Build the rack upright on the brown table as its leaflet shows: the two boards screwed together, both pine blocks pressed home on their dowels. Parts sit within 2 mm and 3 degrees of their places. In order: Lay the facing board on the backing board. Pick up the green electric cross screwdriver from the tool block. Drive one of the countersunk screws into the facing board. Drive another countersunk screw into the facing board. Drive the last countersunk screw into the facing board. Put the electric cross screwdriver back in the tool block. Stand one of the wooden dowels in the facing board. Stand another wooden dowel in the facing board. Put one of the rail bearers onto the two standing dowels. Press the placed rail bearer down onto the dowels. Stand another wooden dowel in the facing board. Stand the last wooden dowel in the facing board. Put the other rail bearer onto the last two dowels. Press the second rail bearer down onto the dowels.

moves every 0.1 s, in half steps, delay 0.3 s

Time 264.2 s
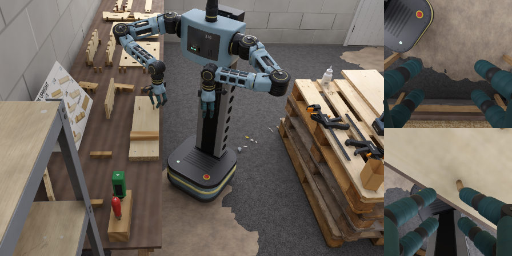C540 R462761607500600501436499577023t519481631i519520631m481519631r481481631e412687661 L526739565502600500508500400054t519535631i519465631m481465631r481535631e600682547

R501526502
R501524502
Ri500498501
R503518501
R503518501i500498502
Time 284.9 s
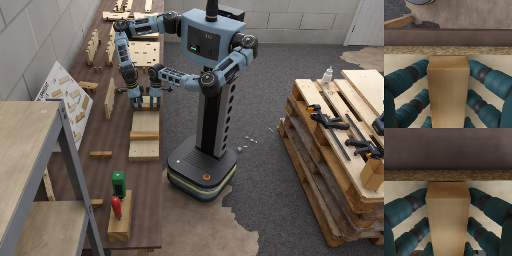C540 R435765606516599501493500600033t519476630i519525630m481525630r481476630e409687676 L457765608491600499507500400033t519525630i519476630m481476630r481525630e528703570

R504520502500500490500 L499514498501500487500
R504534502501500477500 L497500499502500472500
R504536502502500479500 L498498501502500474500
R505532504502500492500 L500500500
R505516504501500512500 L500516500500500507500
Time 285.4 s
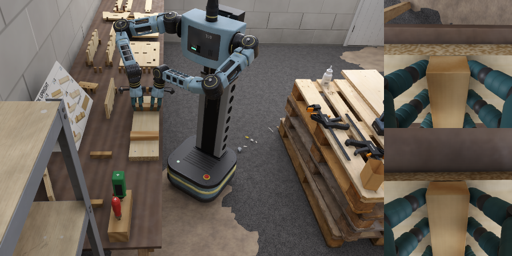C540 R435765606511599501493500600033t519475630i519525631m481525630r481476630e410687676 L457765608485599499507500400033t519525629i519475630m481476630r481525630e529704569

R508502504498500526500 L502530499499500523500
R507500503499500523500 L503532501498500521500e525512483
R505502504 L500528500498500508500e509506496
R504518502502500492500 L499514498501498487500e483494514
R504532502501500477500 L497500499502500472500
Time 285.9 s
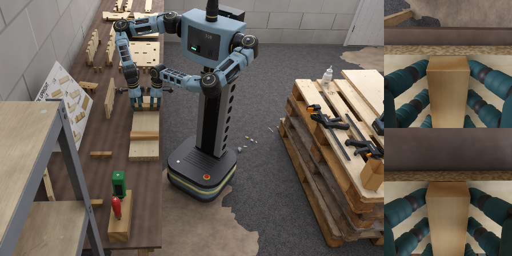C540 R435766606509600501492500600033t519476630i519525631m481525630r481476630e410687675 L457766608484599499507500400033t519524629i519476630m481476630r481525630e531704567

R504534502502500479500 L498496501502500474500
R505530504 L500500500501500487500
R505516504501500512500 L500516500500500507500
R501500497500500500500 L501500497500500500500
hold
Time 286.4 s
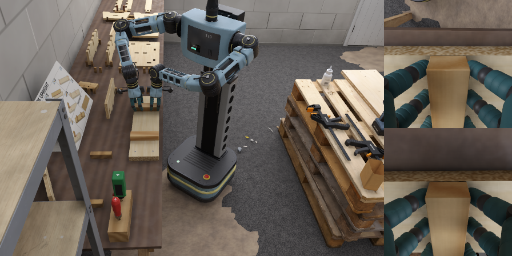C540 R435766606518598501492501600033t519476629i519525630m481525630r481476630e410687676 L457765608492600499507500400033t519525630i519476630m481476630r481525630e527702570

hold
hold
L502500499
R503502501499500503500 L502504499500500500500
R506504501499502516500 L502518499498500508500
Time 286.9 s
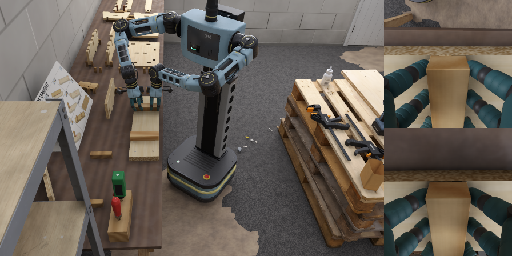C540 R435766606518598501492500600033t519476630i519525631m481525631r481476630e410687676 L457765608491600499507500400033t519525630i519475631m481476630r481525630e528702569

R508504502498502526500 L502532499499500516500
R508504502499502523500 L502532499497500514500
L500532500
hold
hold
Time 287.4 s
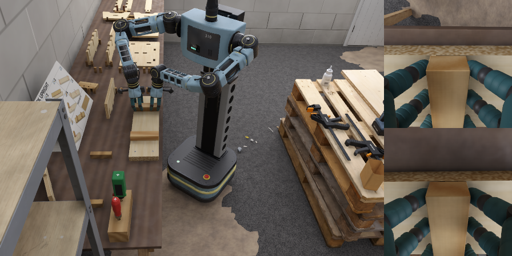C540 R435766606509600501493500600033t519475630i519525631m481525630r481476630e410686675 L457766608484599499507500400033t519524629i519476630m481476630r481525630e530703567

R503504501499500503500t500528488i500460479m500460479r500539480 L499528498t500473489i500539480m500539479r500461479
R503502501500500493500t500514496i500479493m500479493r500520493 L502514499501498494500t500486496i500520493m500521493r500479493
R500500500500500486500t500499500i500501500m500501500r500499500 L502502499502498492500t500501500i500499500m500499500r500501500
R500500500500500486500t500498500i500502500m500502500r500498500 L503500501t500502500i500498500m500498500r500502500
R500498500t500496500i500504500m500504500r500496500 L504498499t500504500i500496500m500496500r500504500
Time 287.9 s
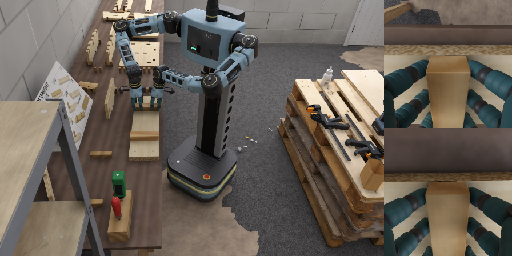C540 R435766606508600500493500600034t519475630i519525631m481525630r481475630e410687675 L457766608483599499507500400033t519525629i519475630m481475630r481525630e530703567

R496490501t500492500i500509500m500508500r500492500 L510488500t500508500i500493500m500492500r500508500
R493474500t500491501i500509500m500509501r500491501 L516474501t500509501i500492500m500491500r500509500
R488448501t500495501i500506500m500506501r500494501 L518448502t500505502i500494501m500494501r500506501
R487428499i500502500m500502500 L518430502i500497501
R488426504 L516424499
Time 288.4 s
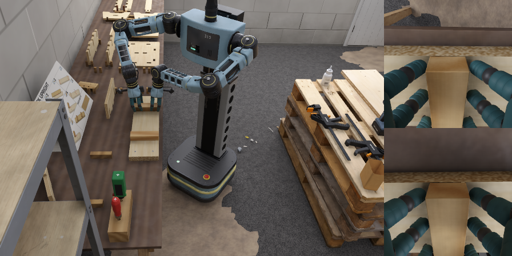C540 R434764606515599500493501600050t519467630i519533631m481533631r481468631e409686677 L458764608486599499508500400049t519533630i519468630m481467630r481532630e530702567

R487430506 L515430494
R473434521503500501500 L531432481
R457430530 L547430470
R445430540 L559428459
R444432541 L562432460
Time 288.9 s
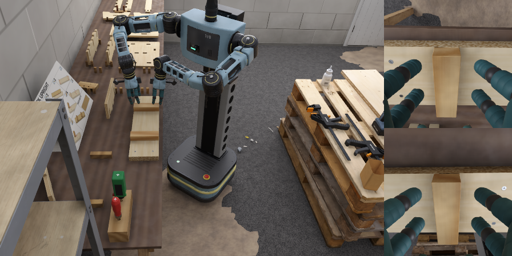C540 R430749607515599500493501600054t519465631i519535631m481535631r481465631e409681681 L462749607486599499508500400054t519535631i519465631m481465631r481535631e532697562

R450444537 L554444465
R463460528 L541460474
R480478516 L525478483
R491490508
hold
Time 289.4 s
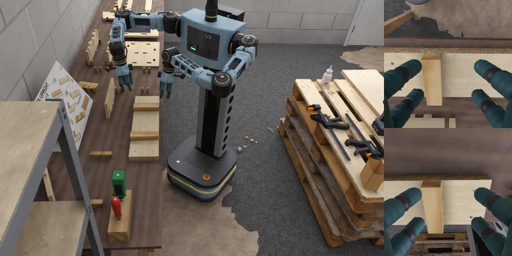C540 R419736615515599500493501600054t519465631i519535631m481535631r481465631e410677691 L473736599485599499508500400053t519535631i519465631m481465631r481535631e541692553

L503498501
hold
hold
hold
hold
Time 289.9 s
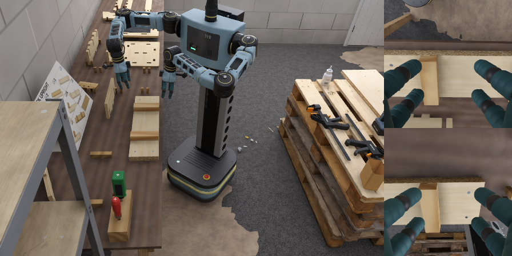C540 R418735616515599501493500600054t519465631i519535631m481535631r481465631e410676692 L474735598486599499508500400053t519535631i519465631m481465631r481535631e542691553

hold
hold
hold
hold
hold
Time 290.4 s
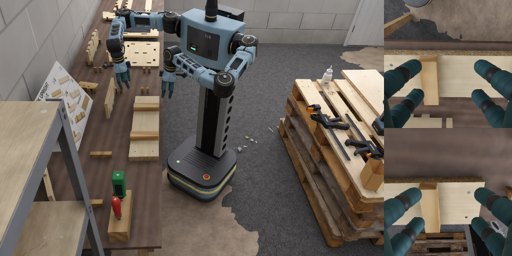C540 R418735616515599501493500600054t519465631i519535631m481535631r481465631e410676692 L474734598486599499508500400053t519535631i519465631m481465631r481535631e542691553

L503500501
done
